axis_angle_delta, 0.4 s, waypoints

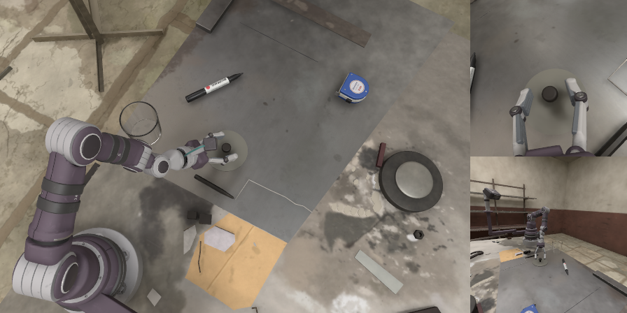R 354 -88 38, 69 -39 -61, -49 -87 0, 46. Camera 127 -210 801, 28 11 -95, 50 -87 4

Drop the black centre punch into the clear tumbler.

position: -2.5 1.2 4.8; rotation: 0.11 0.12 -0.99 23.8
